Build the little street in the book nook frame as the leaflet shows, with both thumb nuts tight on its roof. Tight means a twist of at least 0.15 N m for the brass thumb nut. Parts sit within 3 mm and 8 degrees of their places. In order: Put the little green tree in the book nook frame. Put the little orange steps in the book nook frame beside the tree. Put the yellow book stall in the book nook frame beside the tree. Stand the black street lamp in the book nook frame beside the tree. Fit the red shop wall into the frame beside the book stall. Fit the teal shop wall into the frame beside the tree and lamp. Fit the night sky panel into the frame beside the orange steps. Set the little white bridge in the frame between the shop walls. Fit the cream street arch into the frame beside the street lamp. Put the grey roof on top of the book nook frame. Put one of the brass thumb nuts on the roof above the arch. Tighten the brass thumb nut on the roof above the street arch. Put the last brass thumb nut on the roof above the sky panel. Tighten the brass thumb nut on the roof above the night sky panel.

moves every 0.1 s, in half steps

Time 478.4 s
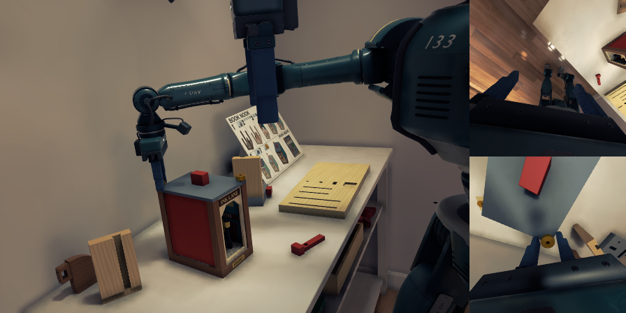C516 R451579482502600499501499400033e523522497 L513518364500600500498500600110e561475308

R500500500502600500500
R500500500500620500500
R500500500500622500500
R500500500500624500500
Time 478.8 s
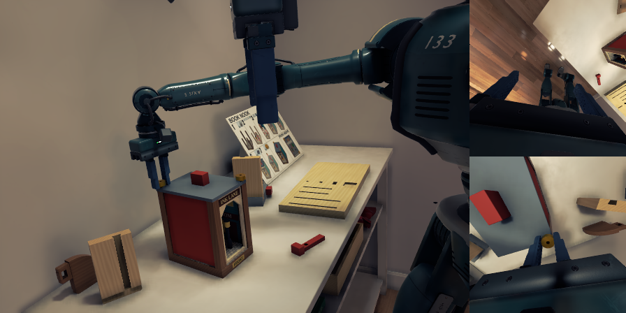C516 R451579481501600499424500435023e523522497 L513518364500600500498500600110e561475308

R500500502502624500500
R500500502502624500500
R500500502502624500500
R502500502502622500500
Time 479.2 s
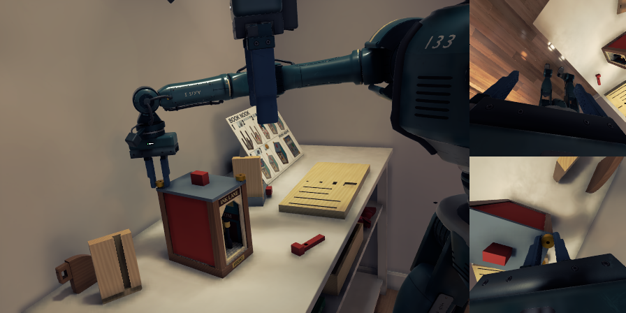C516 R450579481501600498402501519023e524522497 L512518364500600500498500600110e561475308

R502500502502622498500
R502500502502624498500
R504500500502624498500
R504500500502624498500
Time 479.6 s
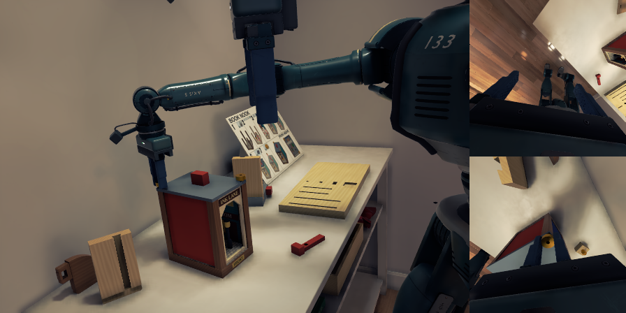C516 R450579482500600499454501589023e524523497 L512518364500600500498500600110e561475308

R504500500500624498500
R504500498500622498500
R506500498500622498500
R506500498500622498500
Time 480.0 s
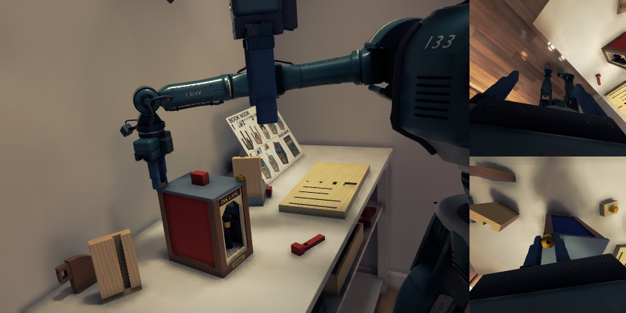C516 R450579482500600499540501592023e524523498 L512518364500600500498500600110e561475308

R504500500500624498500
R504500498500624498500
R504500498500622498500
R504500498500622498500
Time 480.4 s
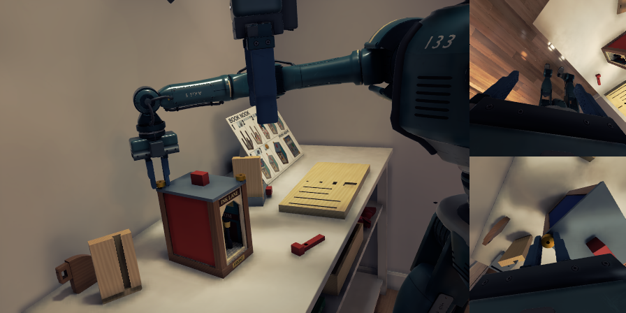C516 R450580482500600500593500536023e524523498 L512518364500600500498500600110e561475308

R504500498500624498500
R502500498500624498500e498508492
R502500498500622498500
R502500500500622498500
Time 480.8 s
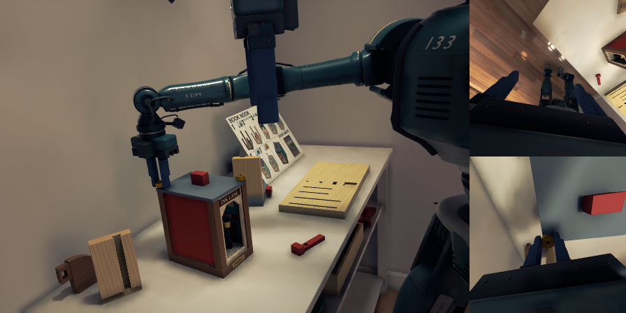C516 R451580482501600500581499441023e524524497 L513518364500600500498500600110e561476308

R500500500498616498500
R500500500498574500500
R500500500500528500500
hold
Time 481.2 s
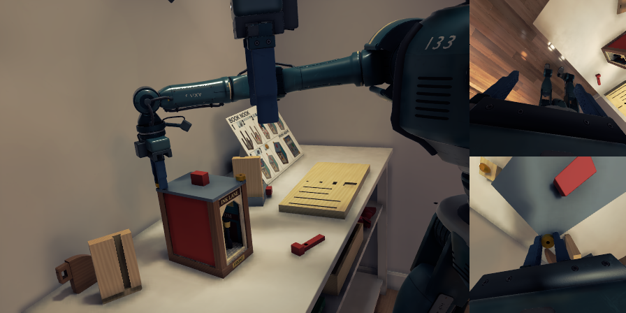C516 R451580482501600500548499412023e524525497 L513518364500600500498500600110e561476308

hold
hold
R500500500498450500510
R500500500498400500500
R500500500500380500500
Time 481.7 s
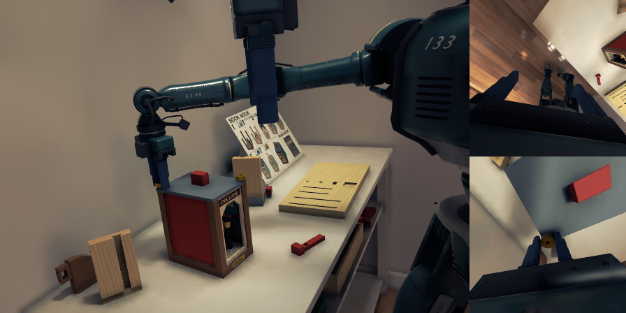C516 R451580482501600499575499433032e524525497 L513518364500600500498500600110e561476308

R500500500500378500500
R500500500500376500500
R498500500500376500500
R498500500500376500500
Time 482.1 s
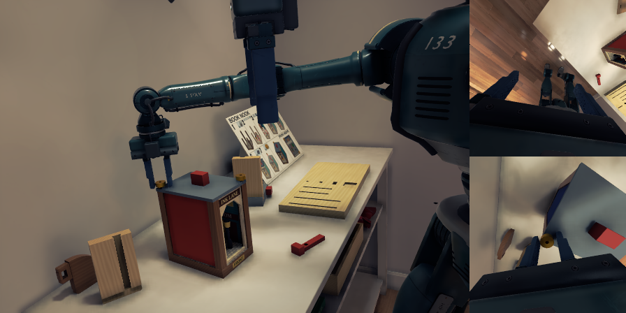C516 R451580482501600500599499517033e524524497 L513518364500600500498500600110e561476308

R500500500498378500500
R502500500498378500500
R500500502500376500500
R500500500500376500500
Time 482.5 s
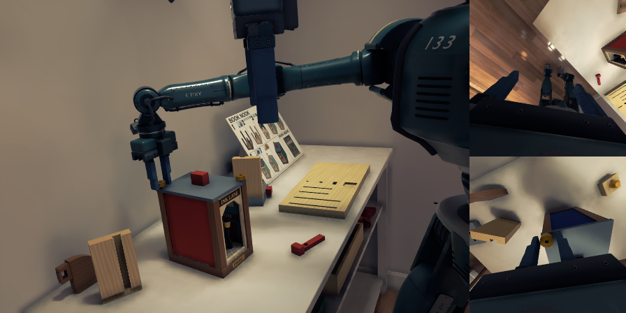C516 R451580482501600499558500581033e524524497 L513518364500600500498500600110e561476308

R500500498500378500500
R500500500498378500500
R500500502498376500500
R500500500500376500500
